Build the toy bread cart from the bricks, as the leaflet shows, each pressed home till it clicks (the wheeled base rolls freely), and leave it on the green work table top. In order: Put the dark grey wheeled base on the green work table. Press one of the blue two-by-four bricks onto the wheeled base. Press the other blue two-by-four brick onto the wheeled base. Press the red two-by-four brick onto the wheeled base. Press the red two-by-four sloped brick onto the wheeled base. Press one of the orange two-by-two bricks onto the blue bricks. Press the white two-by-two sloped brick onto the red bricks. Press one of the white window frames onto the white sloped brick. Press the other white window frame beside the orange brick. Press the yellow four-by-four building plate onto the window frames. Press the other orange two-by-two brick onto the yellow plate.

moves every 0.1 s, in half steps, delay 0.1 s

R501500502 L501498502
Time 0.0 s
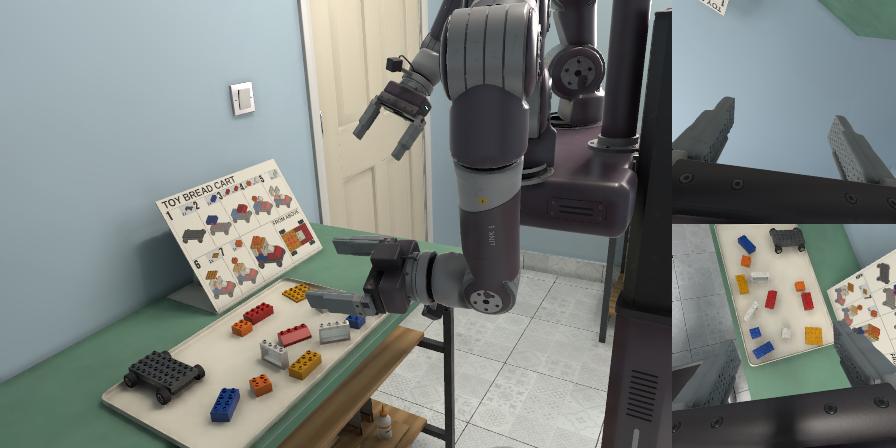C521 R514561515437573472431466564094e587462526 L488584420410506544461536415094e536513383

B505499500
B518497501
B533494502
B541493502
B540493501
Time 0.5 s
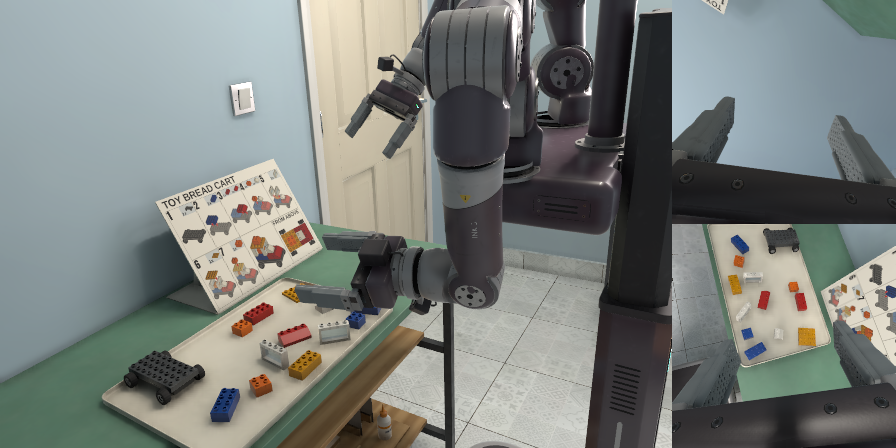C521 R505562524437573472431465564094e577462535 L479583428410506543462536415094e527513392

R499498502 B531495501
B515497501
hold
hold
L505498497
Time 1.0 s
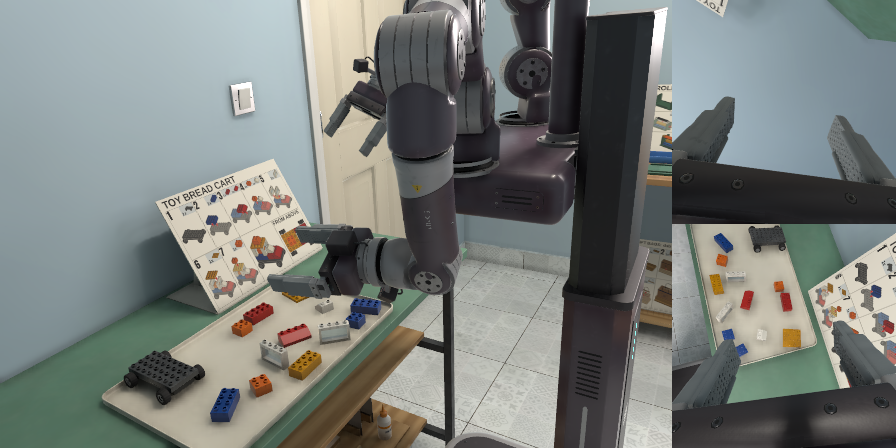C521 R500561528437572472431465563094e573461540 L474583433410506543462537415094e523513397

hold
hold
hold
hold
hold
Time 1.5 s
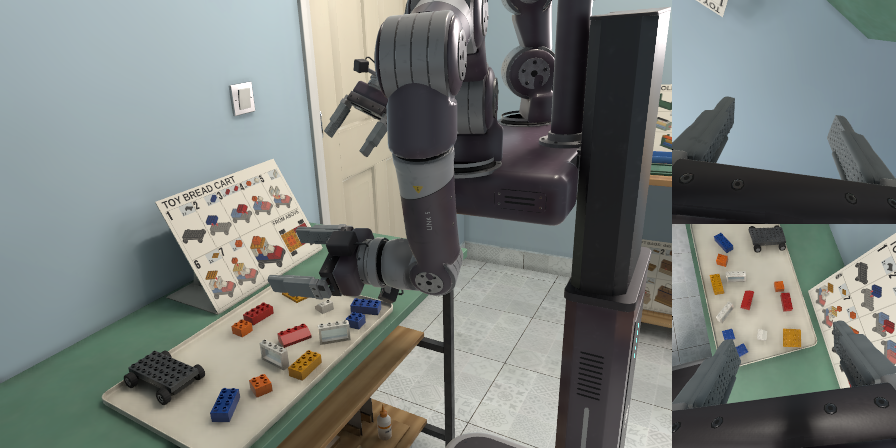C521 R499562530438573471431466564094e572462540 L473584434410506543462536415094e522513398

hold
R501500527500508500500 L495502505487506503500
R499500558500516500500 L488508507472512505500
R503500592500526500500 L481514509454520509500
R510498620500534500500 L475518510441526512500
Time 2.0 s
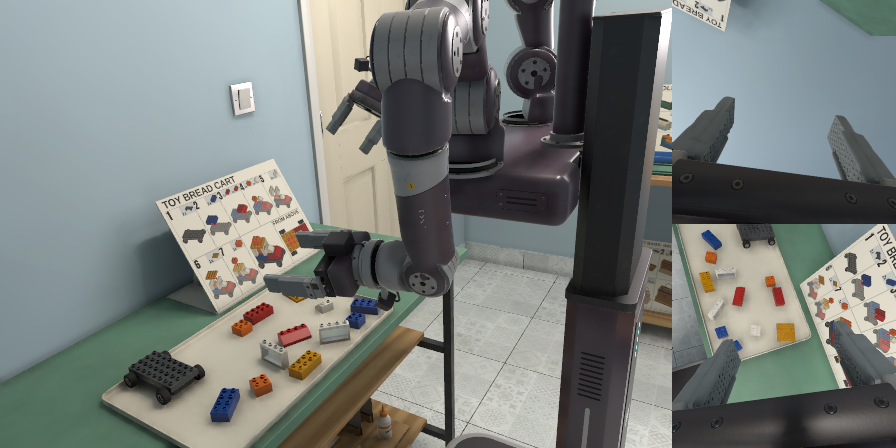C521 R499561541435573479439466571094e573462543 L471586435414512549453517413094e519511400

R519498631500538500500 L471520509434530514500
R527500633500540500500 L469522508433532518500
R538500632502540501500 L467522508435534520500
R547498630502540501500 L464524505435534520500
R556498626502542499500 L464526505437534521500
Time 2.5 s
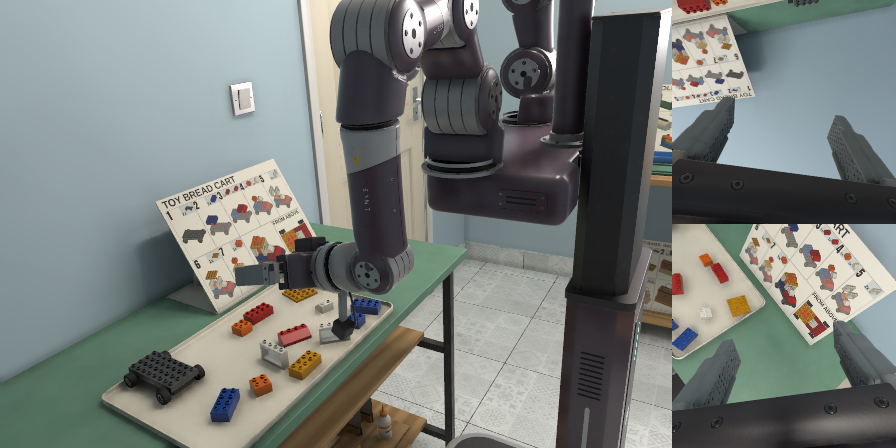C521 R507561576431572502467466588094e577462553 L462593437427532560432458440094e509506408

R565498622502542499500 L462526504438536523500
R572498614500540500500 L460526504440538526500
R573498600500536500500 L457528505442540526500
R556500570502526499500 L455530507443540527500
R536500543502518499500 L453530506443540528500
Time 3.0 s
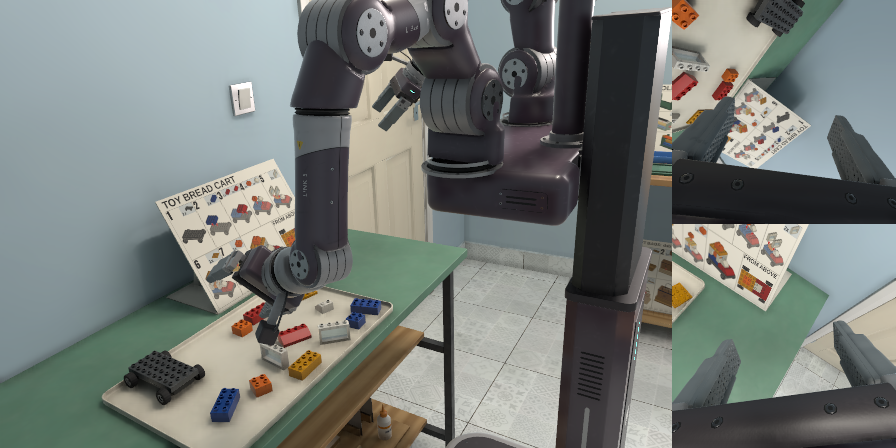C521 R525561603435572524497466594094e584462558 L450601438440551562437423501094e500506416

R517498521 L450532508443542528500
R506498508 L448532509445542529500
L445532513447544530500
L445534514447544530500
L444536516447544530500
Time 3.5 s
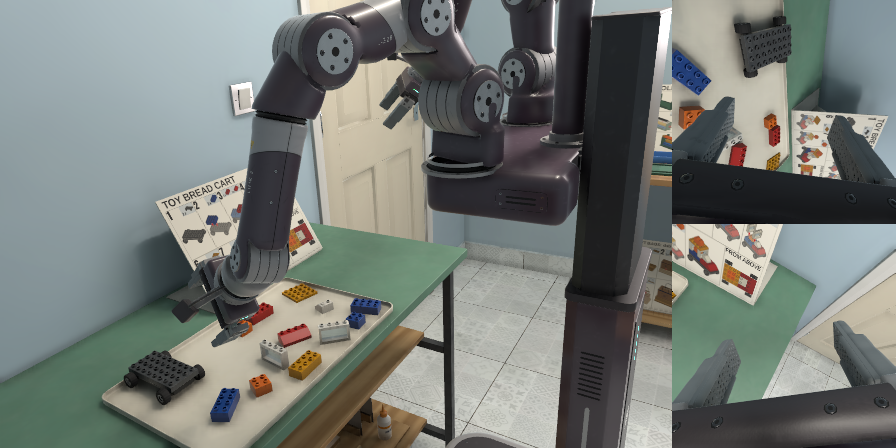C521 R527561606437572527501466594094e585462559 L434611441448565555474426562094e491511425

L441536520448546532500
L438536523450546532500
L437538527450546532500
L438538531451546531500
L439538536451546531500
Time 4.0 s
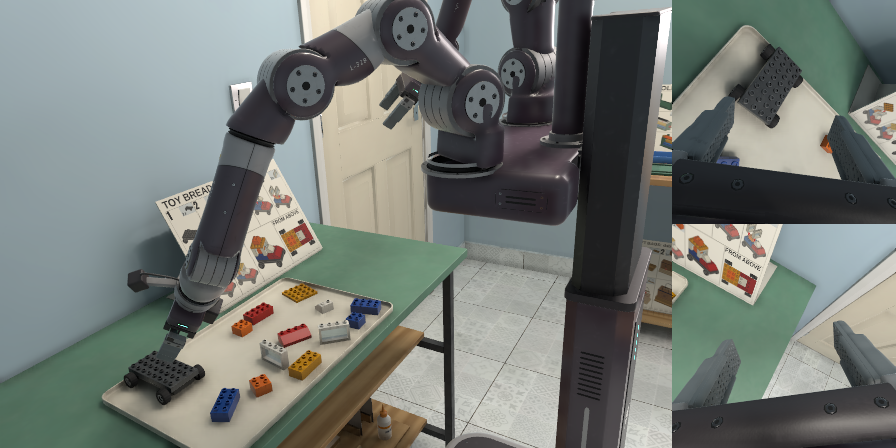C521 R526561606437572527501466594094e585462559 L417622448450574545528465589094e483522435

L441540536453544529500
L450540532460538525500
L469530523475524518500
L487518511487510509500
R504498499
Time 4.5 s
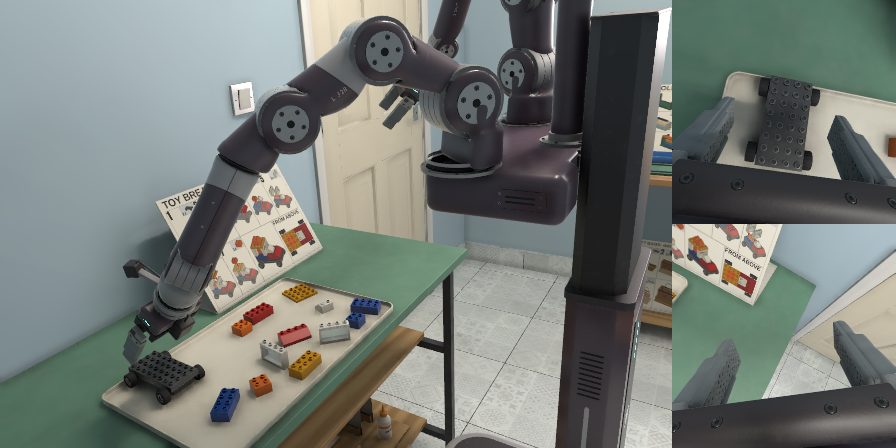C521 R526561606437572527501466594094e585462559 L405632455448577537558500582094e479534443

L502500501499500502500
hold
hold
hold
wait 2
R506498502 L506496500
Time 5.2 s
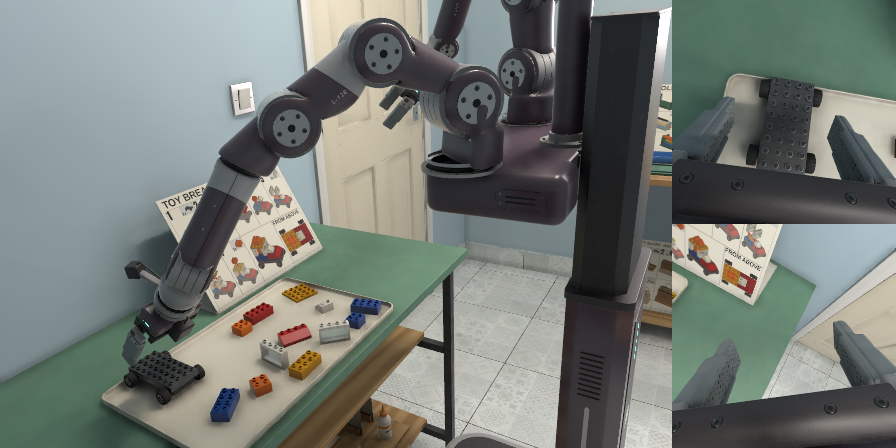C521 R526561606437572527501466594094e585462559 L405632455448577537558500582094e479534443

hold
L504496501
hold
hold
L498512506500500500486
L496530514
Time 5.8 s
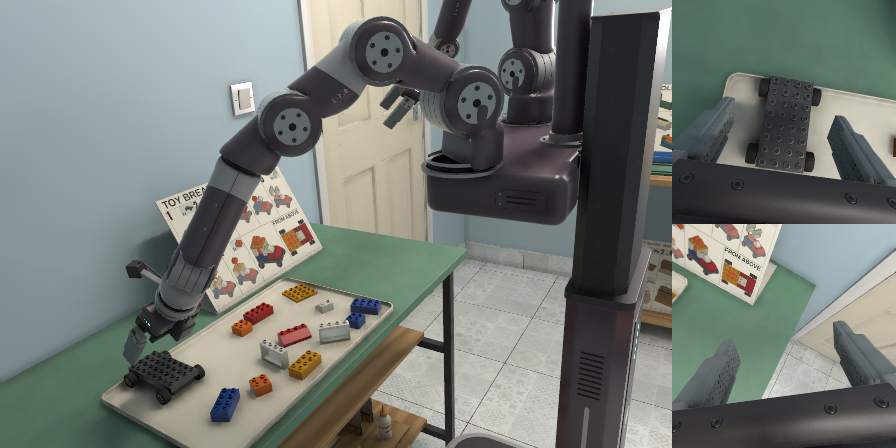C521 R527561606437572527501466594094e585462559 L405632455447577537558500582094e479535444

L495548519
L493558519
R502498499 L496556514
L498546506499500502500
L499530502
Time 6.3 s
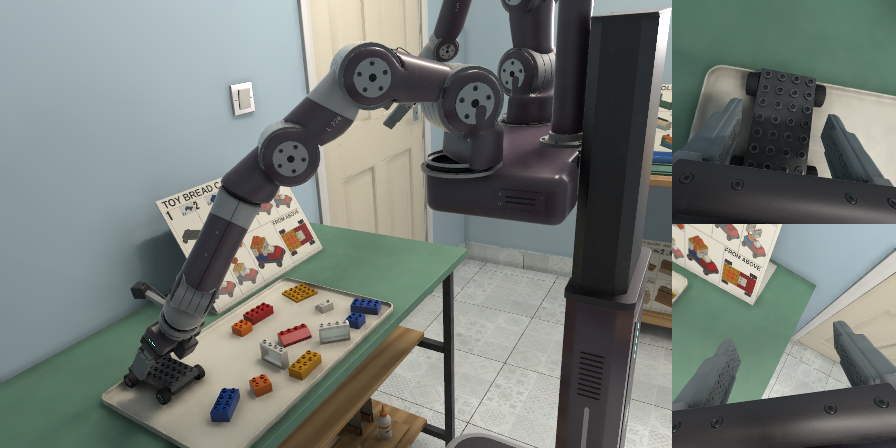C521 R527561606437572527501466594094e585462558 L403645460448577537558500582080e478547446

L502514501499500502460
L502504499500500500460
L502498499500500500460
L502498499500500500490
L502498501500500500490
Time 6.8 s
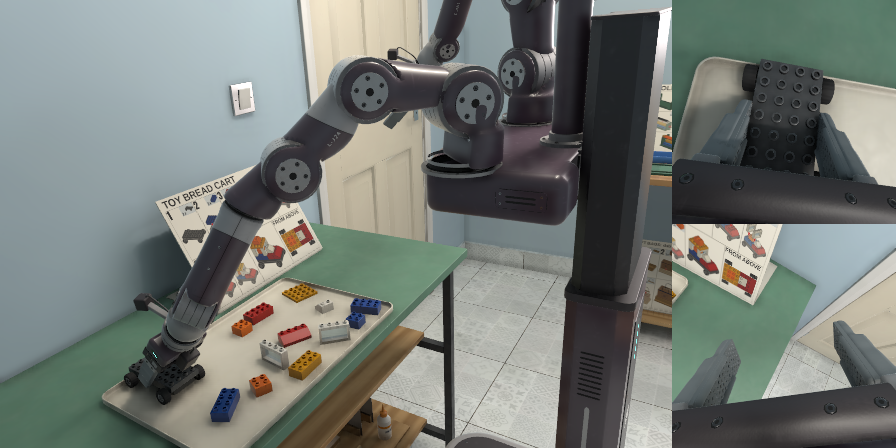C521 R527561606437572527501466594094e585462558 L403650460448577537558500581063e478552446

L502498501500500500490
L502496501
L502482501
L502462501
L504440507500502500500
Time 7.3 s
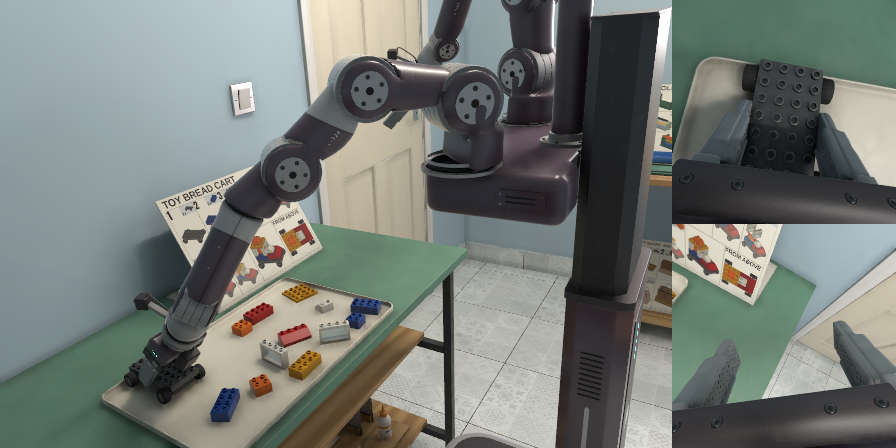C521 R527561606437572527501466594094e585462558 L403647460448577537558500581063e478549446

L508428519500506500500
L517442552500518500500
L528462590498530499500
L541480614498538499500
L550488625499542498500
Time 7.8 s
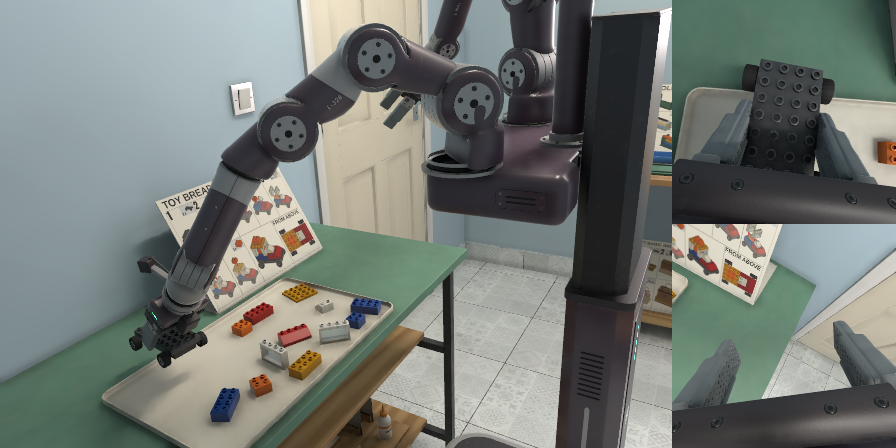C521 R527561606437572527501466594094e585462558 L407634474454577544570501571063e478535453

L558492625499544498500
L565494622498546499500
L574496619498546499500
L580498614500546500500
L587500610501546498500
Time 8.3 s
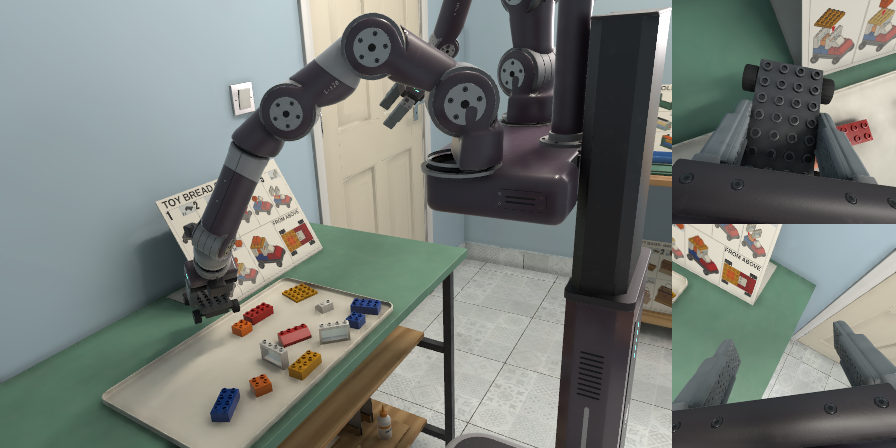C521 R527561606437572527501466594094e585462558 L424633506475579556593502537063e480532469

L593502605501546498500
L598502598501548498500
L606504592500548500500
L613506583501548498500
L617508576502550499500
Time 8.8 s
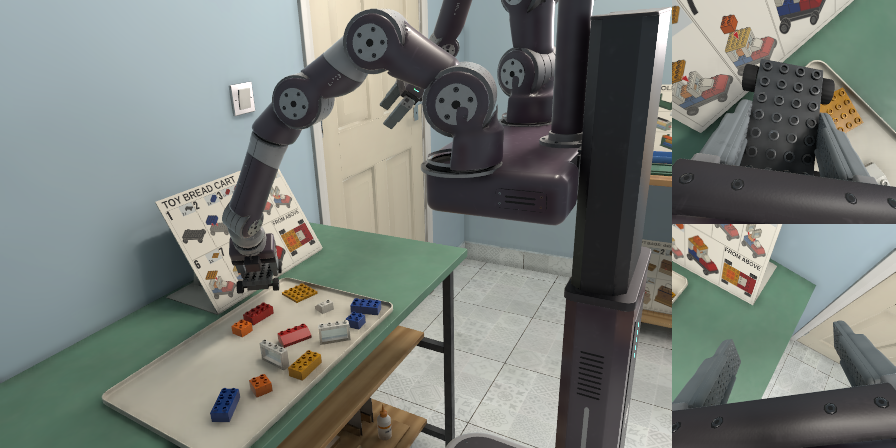C521 R527561606437572527501466594094e585462558 L447634531499579561600502499063e484531481

L621510569502550499500
L625512561502550499500
L627514552503550497500
L631516543503550497500
L632518532503550497500
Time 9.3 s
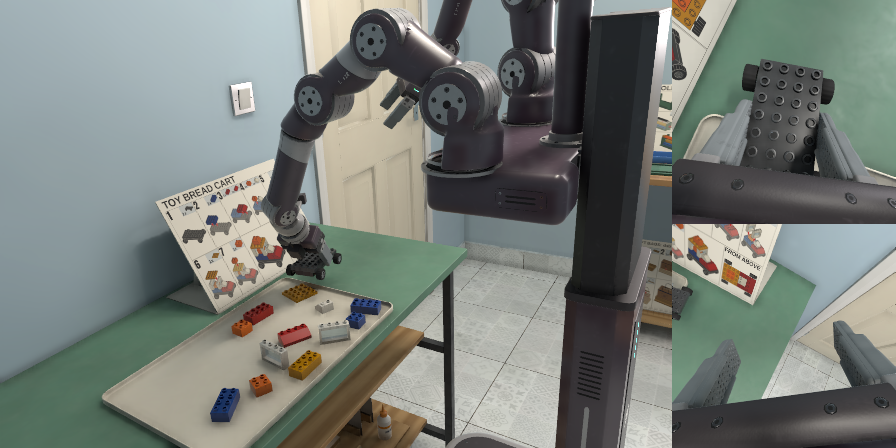C521 R527561606437572527501466594094e585462558 L483638550530578554587501451063e495534498

L628522525501548496500
L602528514501538496500
L573532507503528497500
R501498498 L537528501502514499500
L513520499
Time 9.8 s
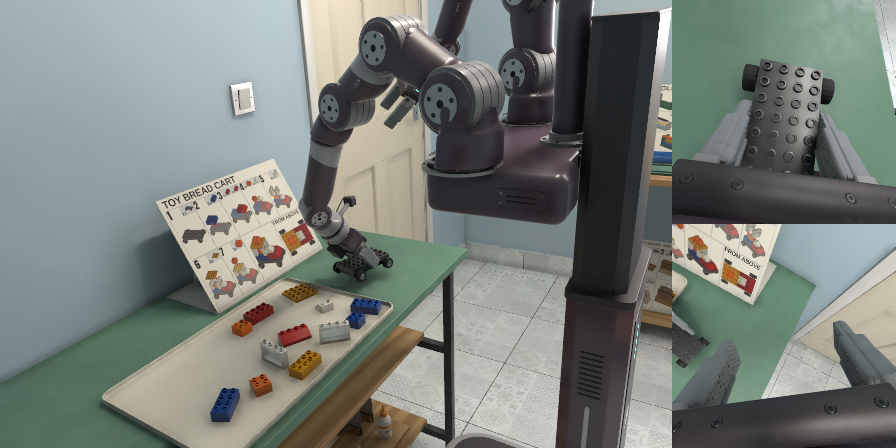C521 R527561606437572527501466594094e585462558 L509646555549577542565500424063e502541506

L503514497
L503512497
L502512499
L500510500
hold
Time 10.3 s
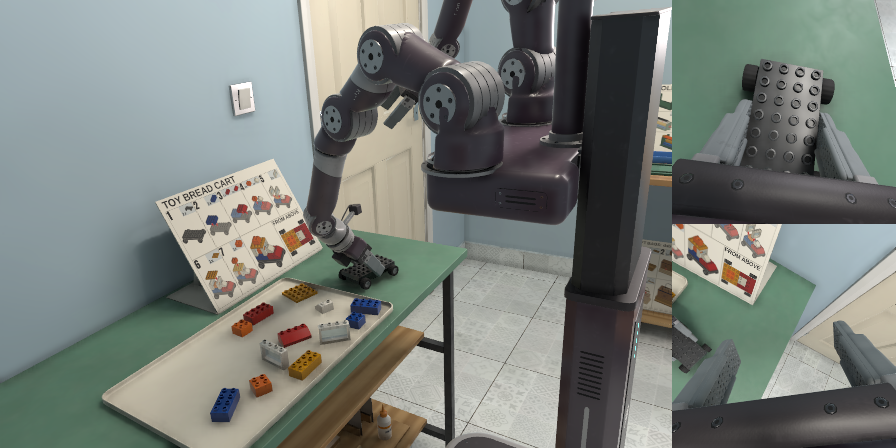C521 R527561606437572527501466594094e585462558 L510650555549577542565500424063e502545507

hold
L501502498
hold
hold
hold
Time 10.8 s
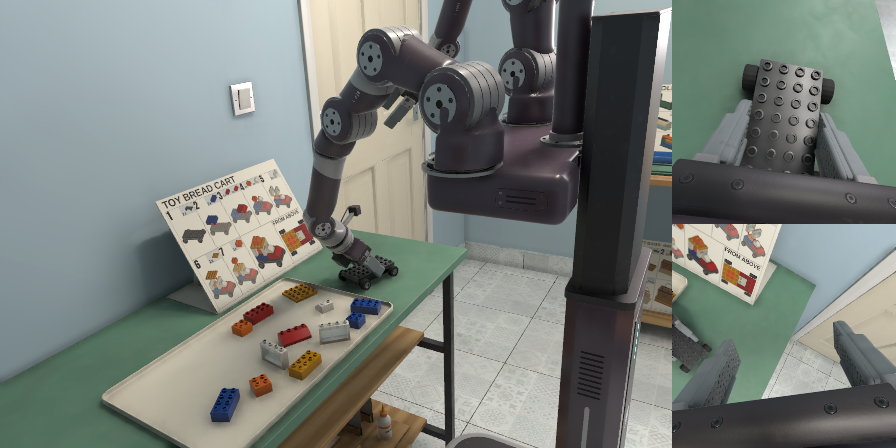C521 R527561606436572527501466594094e585462559 L510650555549576542565500424063e502545506

L501502498499500502515
L501500498
hold
L501494498
L501482498
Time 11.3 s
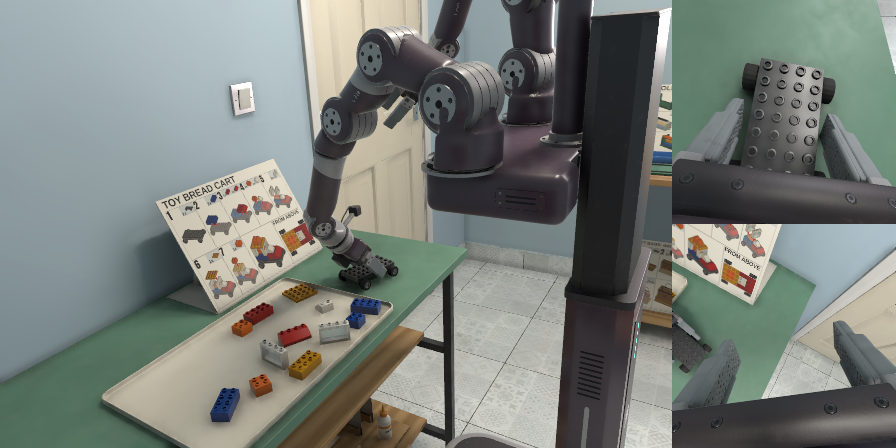C521 R527561606437572527501466594094e585462558 L510650555549577541565500424078e502544507

L501464498
L497444497500498500500
L485432494500492500500
L452440487500478500500
L417456478501462502500
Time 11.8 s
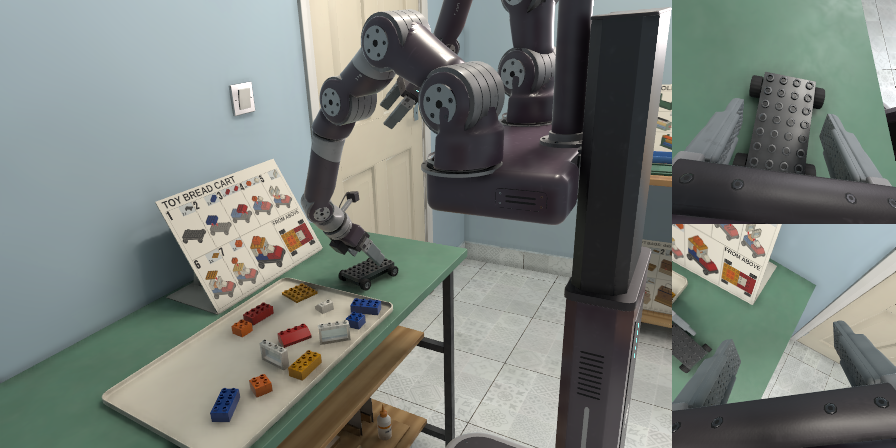C521 R527561606436572527501466594094e585462558 L507638554546577544569501427078e501531503

L391472465501448502500
L382482453499442502500
L381486442498440501500e476488440
L384488430497440503500
L390492422497442503500
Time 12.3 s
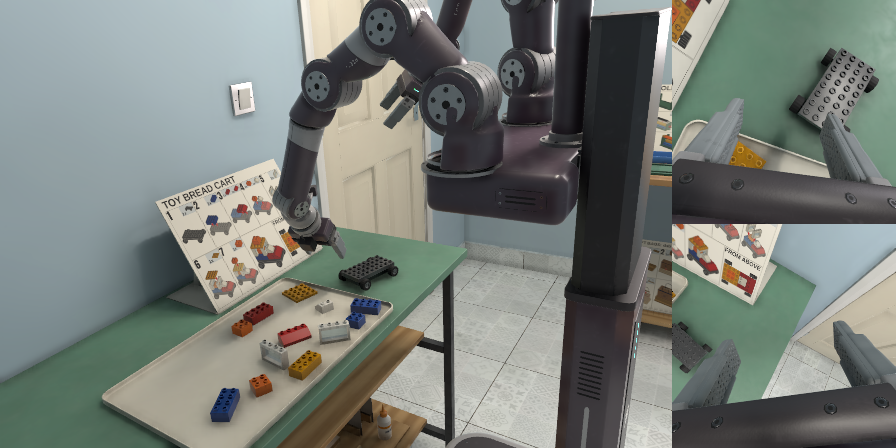C521 R527561606436572527501466594094e585462558 L477632543518578560595502470078e494525488

L399494412496442501500
L405494403496444501500
L413496397496444501500
L424498389494442500500
L431498383494442498500
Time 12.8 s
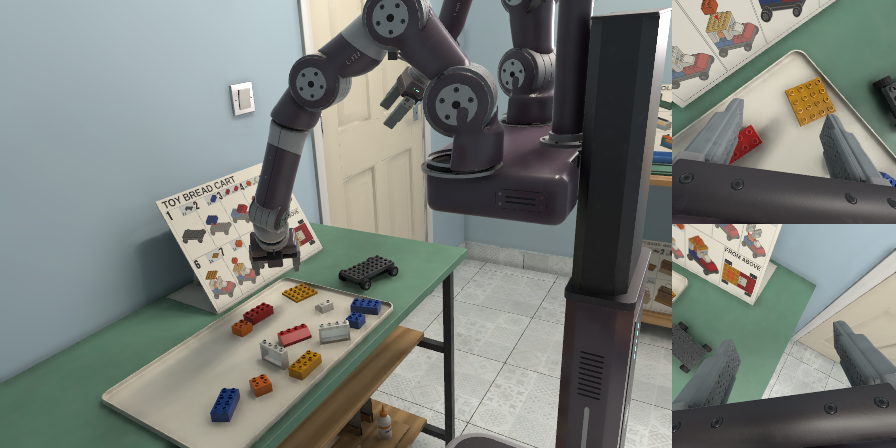C521 R527561606436572527501466594094e585462558 L451630518485580559598502522078e491523473

L441500377494444498500
L452504374494446498500
L462504368495444497500
L473504367495444495500
L485506366493444494500
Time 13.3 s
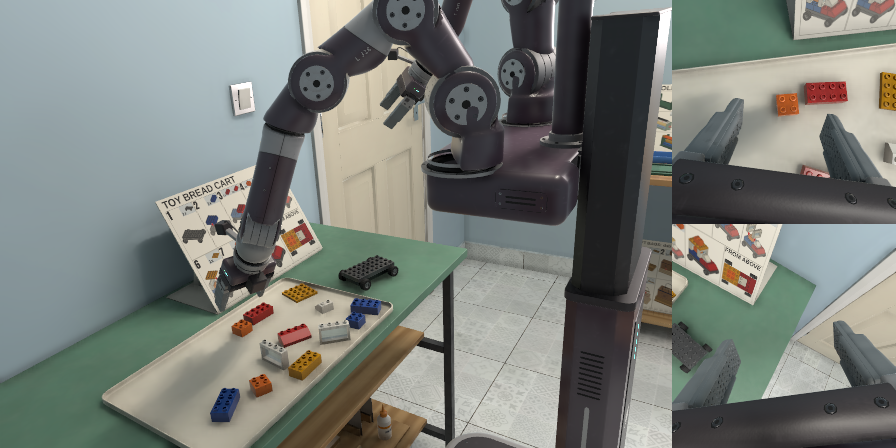C521 R527561606436572527501466594094e585462558 L437631484461583541574501568078e492522458

L496508365493444494500
L509510364496444493500
L518512366498444491500
L526516379498448491500
L529518396498456493500
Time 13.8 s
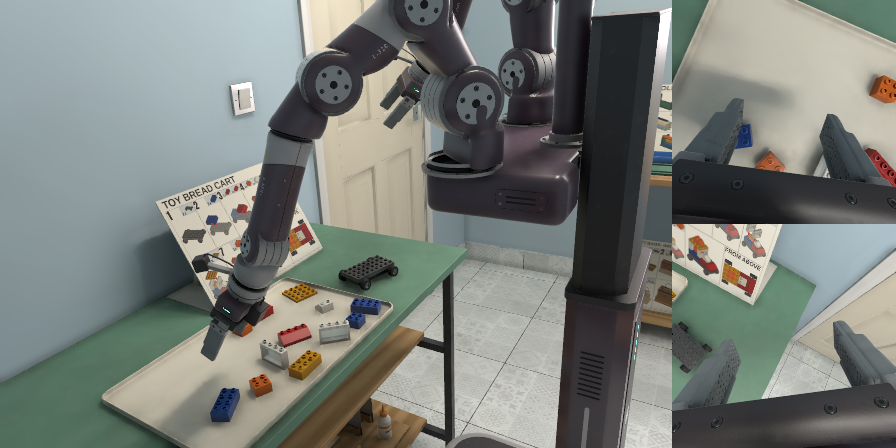C521 R527561606437572527501466594094e585462559 L437633451453586518535499594078e495522447

L522514431497470495500
L513512466497484497500e501508490
L505506487
hold
hold
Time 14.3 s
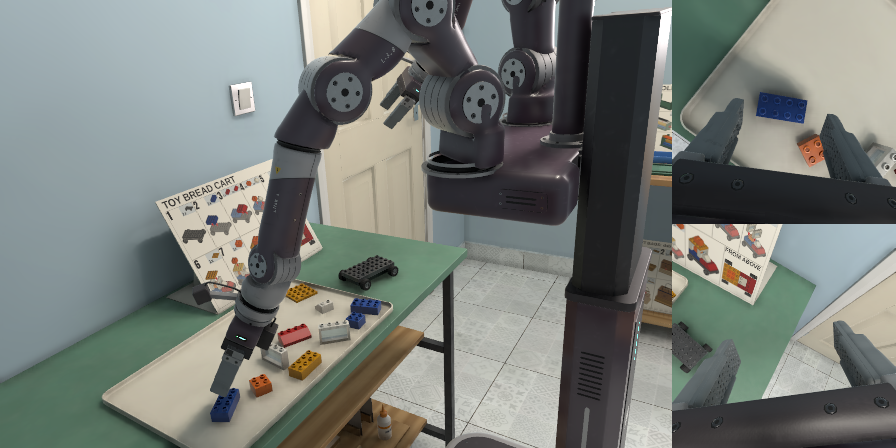C521 R527561606437572527501466594094e585462559 L441637435453588506512500599078e497524442

hold
hold
L496510501
L487524503
L482538504
L482546504
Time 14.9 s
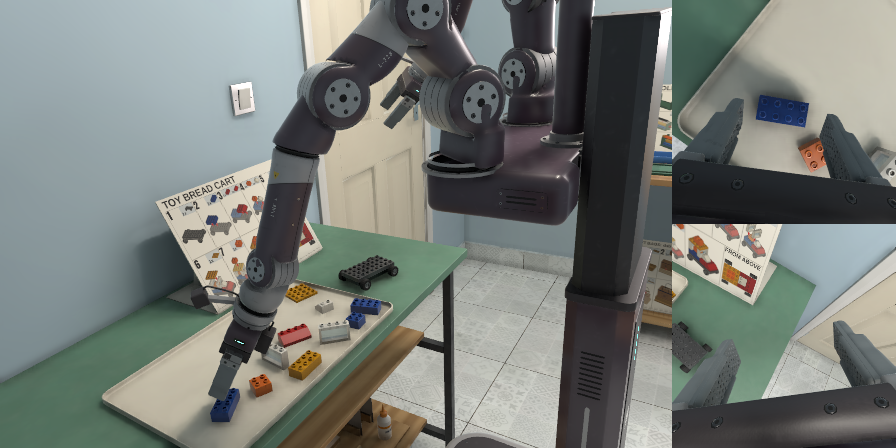C521 R527561606436572527501466594094e585462559 L439641436453588506512500599078e495529442

L489544501
L498536501
L502522501
L502510499500500500460
L502502499500500500460
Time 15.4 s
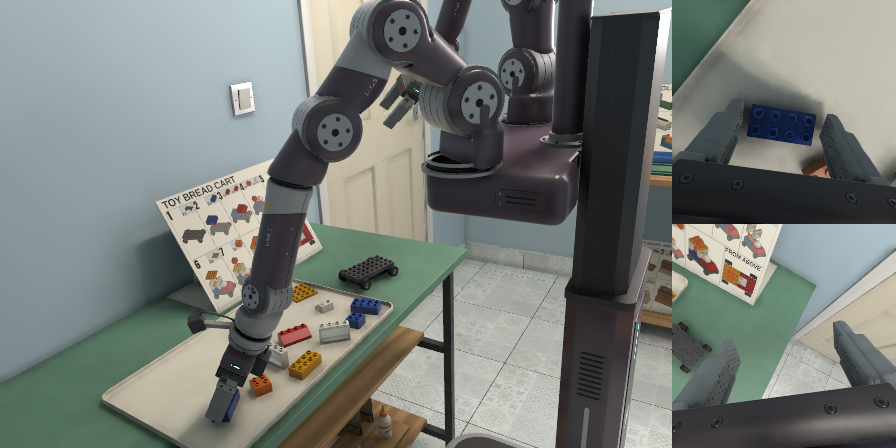C521 R527561606437572527501466594094e585462559 L437651436454588506512500599078e493538442

L502500501500500500460
L502500501500500500490
L504500501500500500490
L504500501500500500490
L502496501
L502484501
L501466504
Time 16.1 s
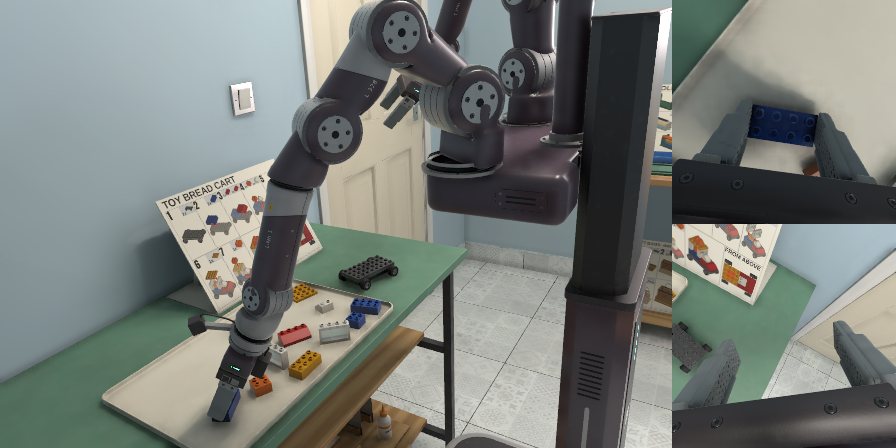C521 R527561606437572527501466594094e585462559 L437651436454588506512500599062e493537442

L496452522503496497500
L494448548504492493500
L487456581505488487500
L486472610506484483500
L494482625506480483500
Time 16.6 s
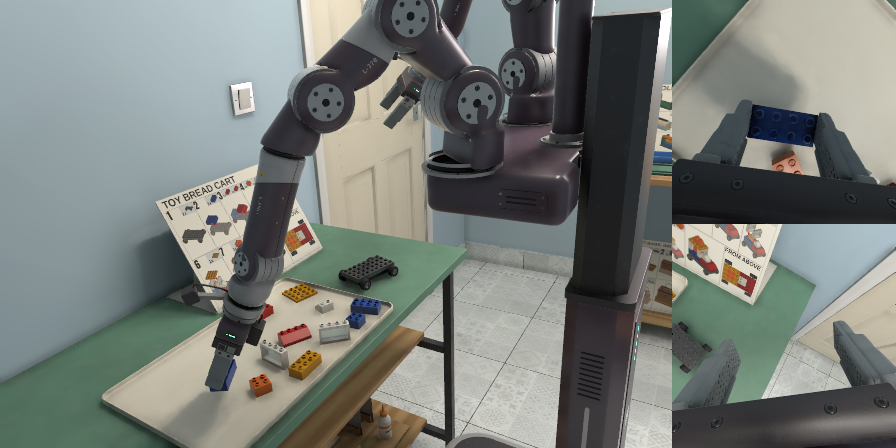C521 R527561606437572527501465594094e585462558 L435640446458591505506497600062e490526449

L503486629506478483500
L514486628504480485500
L525488626500480485500
L534490625499478489500
L544494623496478491500
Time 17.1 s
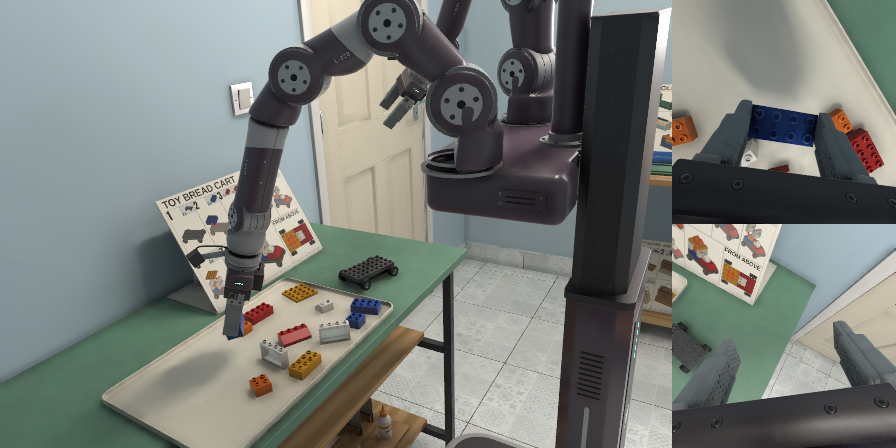C521 R527561606437572527501465594094e585462558 L437636483472596499483496599062e485519478

L554494619495478495500
L561494615495478497500
L569496609494478498500
L577500603494478500500
L584502596493478502500
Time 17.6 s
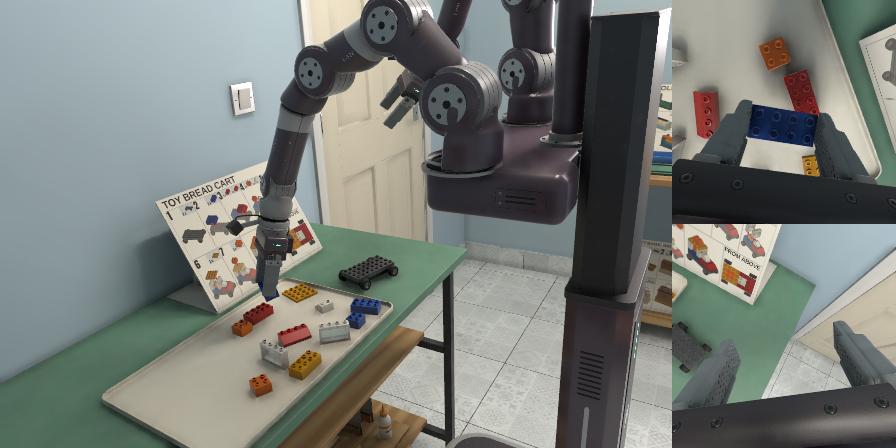C521 R527561606437572527501466594094e585462558 L453635514476596488463503593062e497522500

L592502590493480504500
L599502582494480509500
L603504572493480513500e575526555
Re497498503 L609508564494480515500e581532548
L612510554496480515500e580532544
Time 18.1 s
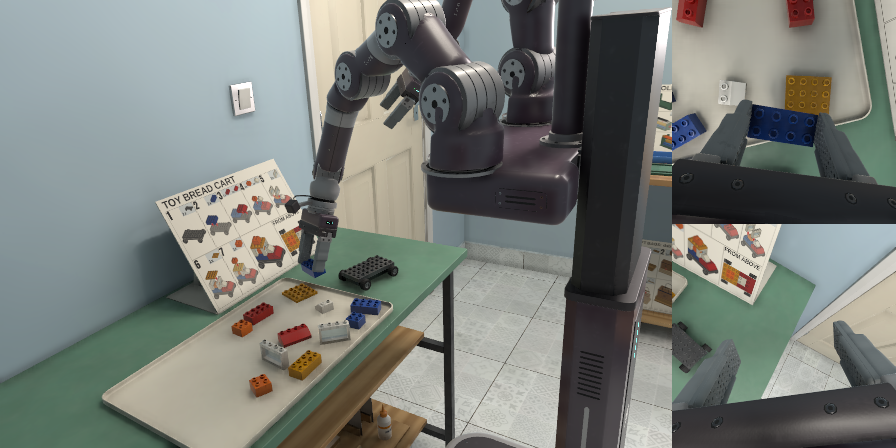C521 R527561606437572527501466594094e585462558 L475636535472593477447505584062e513526513

L600514543496484514500
L581520529499488512500
L550518515500492508500e533522523
L522514504
L506508500
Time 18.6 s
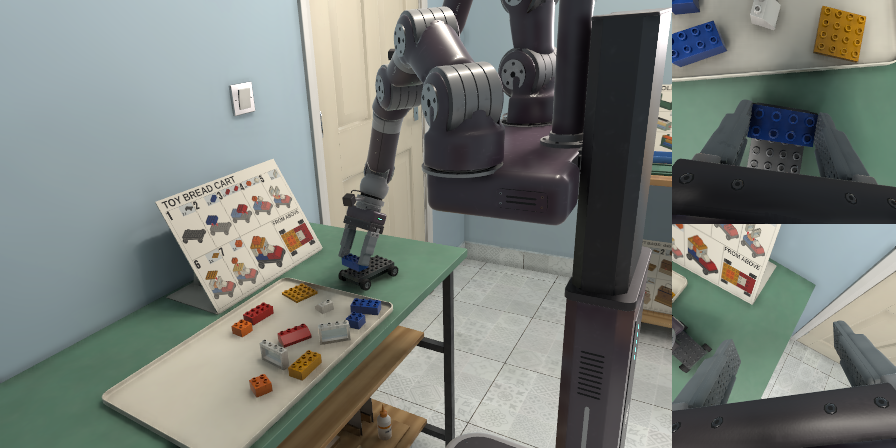C521 R527561606437572527501466594094e585462558 L499641545464588469435500576062e530534523

hold
hold
hold
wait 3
L499500496
hold
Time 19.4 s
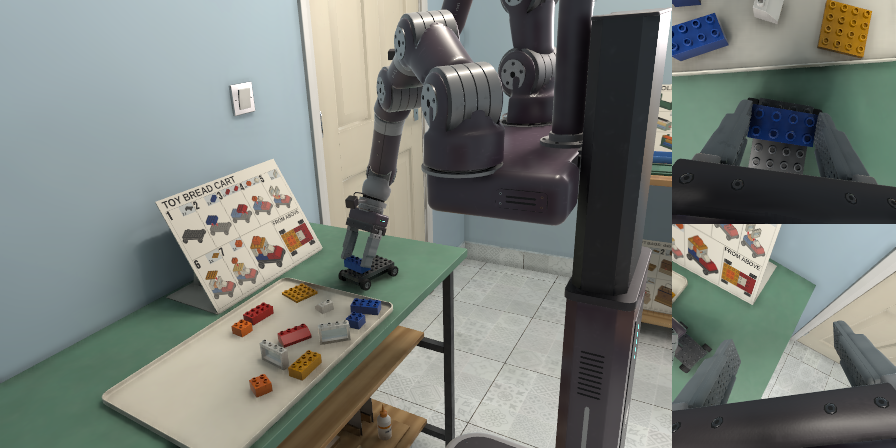C521 R527561606436572527501466594094e585462559 L499641545465588470435500576062e530535523

hold
hold
L495500497
L489504495500498500500
L489504493
hold
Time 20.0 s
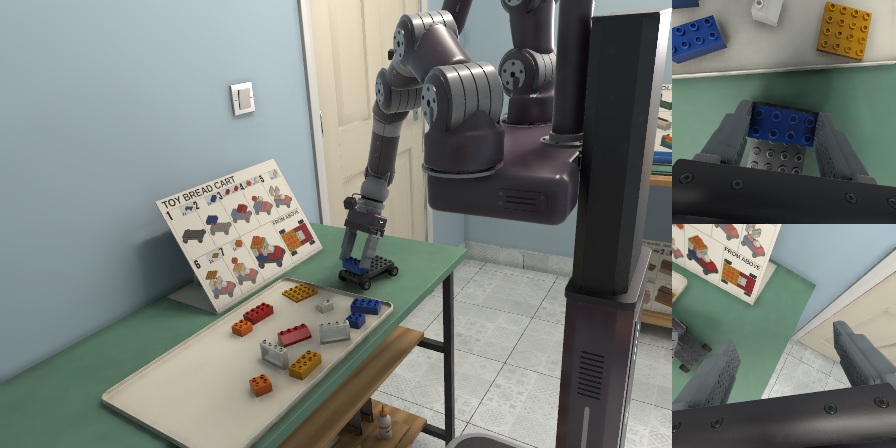C521 R527561606436572527501466594094e585462559 L498642545465588469435500576062e529535523

L499498498
hold
L499502498
L499504498
L501504498
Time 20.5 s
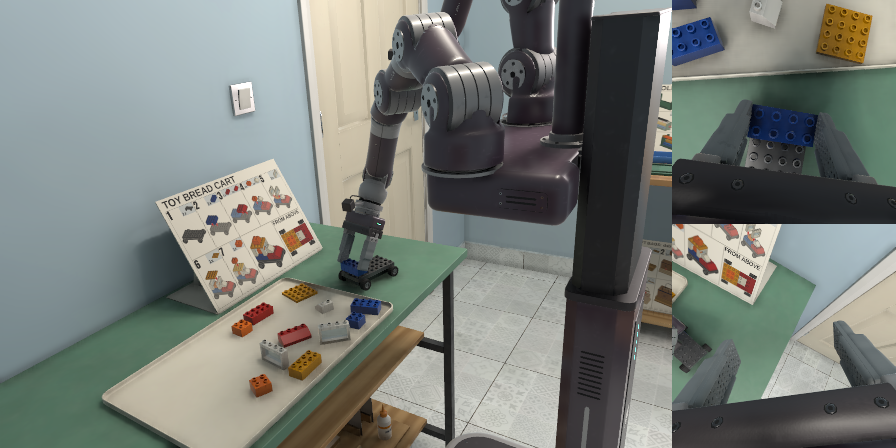C521 R527561606436572527501466594094e585462559 L497643544465588469435500576062e528536523

L501504498
L500502500
hold
L501502498
L501504496
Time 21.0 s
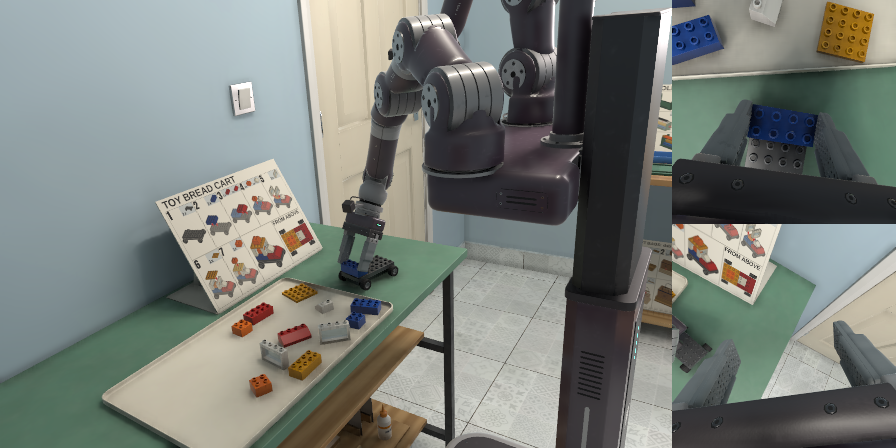C521 R527561606436572527501466594094e585462559 L497644545465588469435501576062e528537523

hold
L499506498
L499508498
L497512495
L497518495
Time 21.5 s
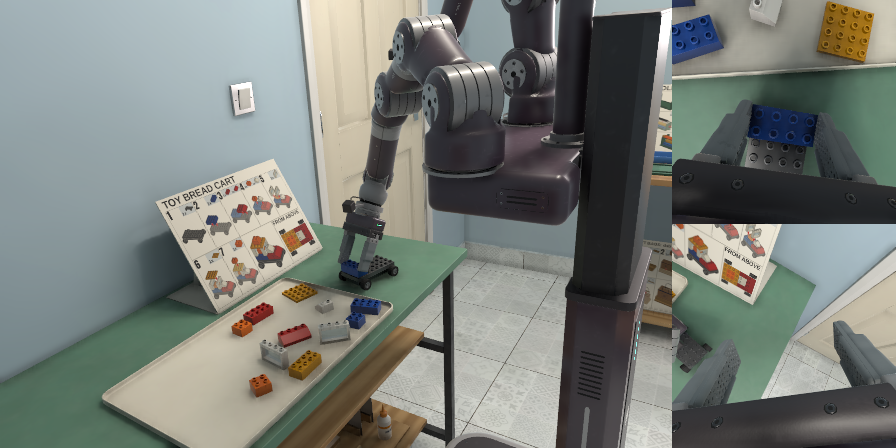C521 R527561606436572527501466594094e585462559 L497644545465588469435500576062e528537523

L495524495502500499500
L495528495
L495530495
hold
L494530492
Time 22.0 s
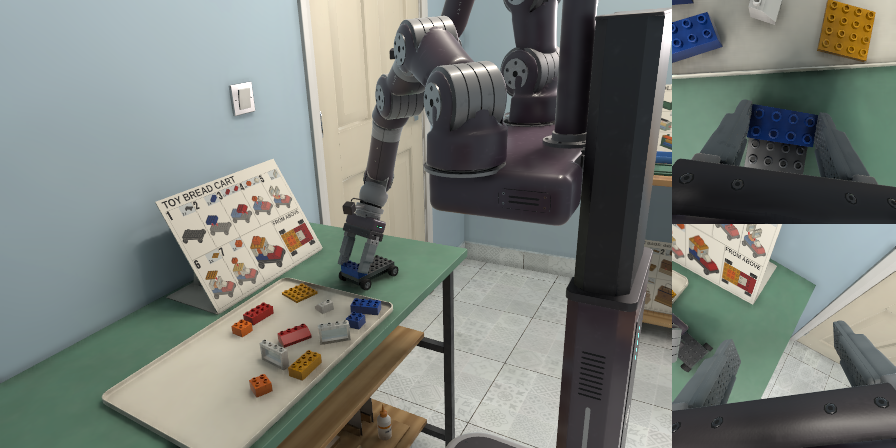C521 R528561606436572527501465594094e585462559 L497645545464588469435500576062e528539523

hold
hold
L497514495
L499504496502500499514
L499502496
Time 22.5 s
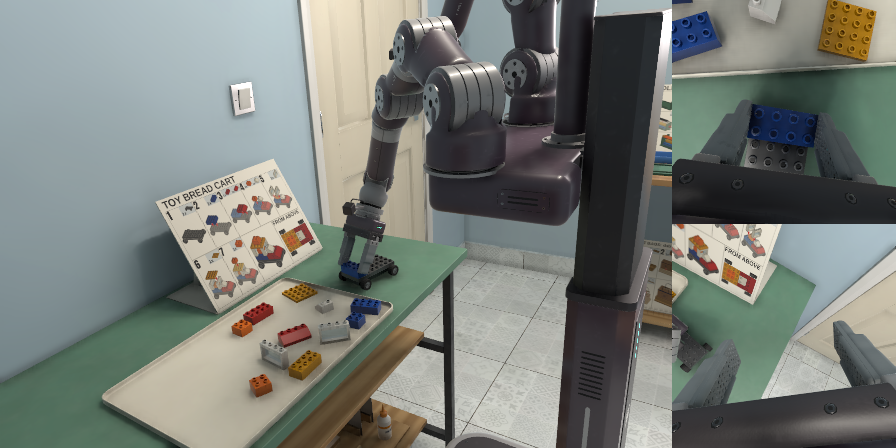C521 R527561606436572527501466594094e585462559 L497645545465588469435500576074e528538523

L499500498
hold
hold
hold
L501494498
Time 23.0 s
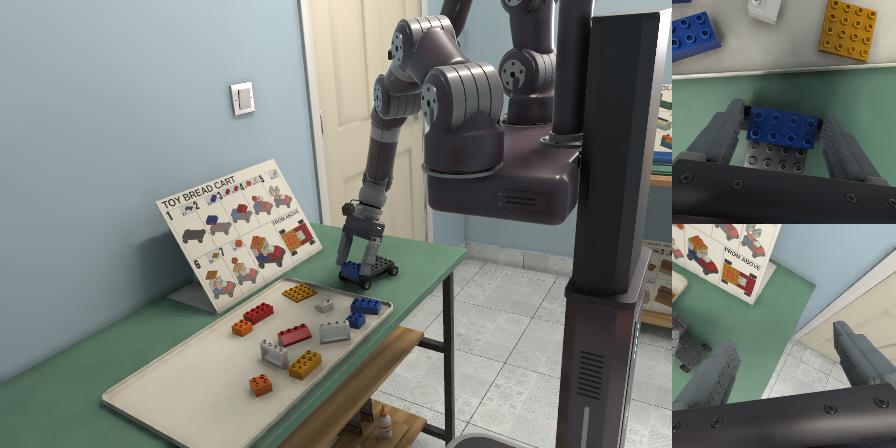C521 R527561606436572527501466594094e585462558 L496645544465589470435500576076e528538523

L501476498
L501454498
L501424498
L501406498e502418494
Re497496503 L501424496498500499500e501432498
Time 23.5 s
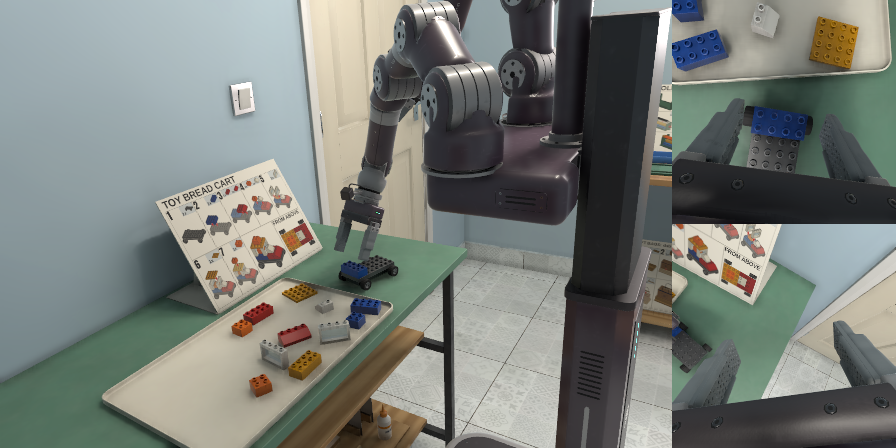C521 R527561606436572527501466594094e585462559 L496630545465589471435499576076e529524521

L501454496
L501478498
hold
hold
hold
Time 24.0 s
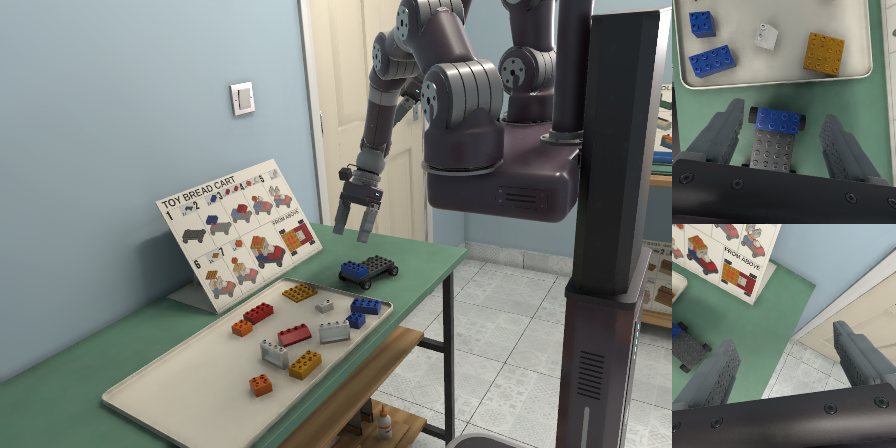C521 R527561606436572527501466594094e584462559 L497624545465589470435500576076e529518521

B499497497
B496487489
L502498499 B492473478
B487461468
B483452460
B481446455
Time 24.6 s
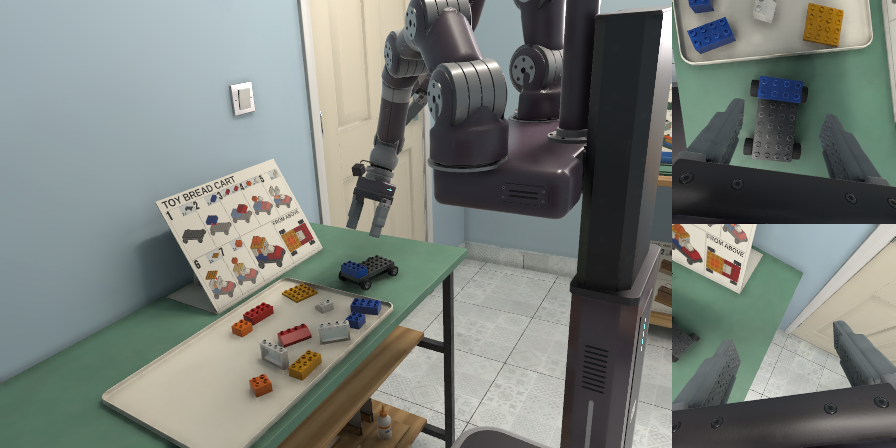C521 R547561618439573532508465594094e605462569 L512624559463589473441500581076e546518536

B480445453
B481447455
B484452460
B487462468
B491474478
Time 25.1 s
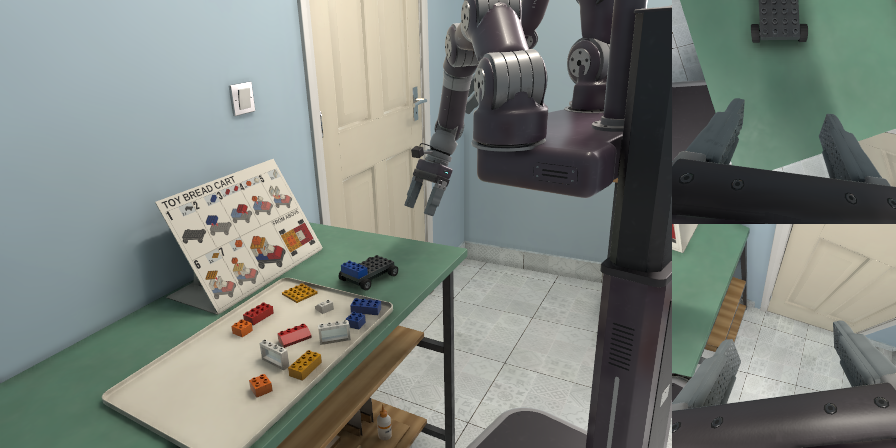C521 R595561640444572541523466591094e641462580 L550624587458588479455500589076e577518557

B496488489
hold
L493500496
hold
hold
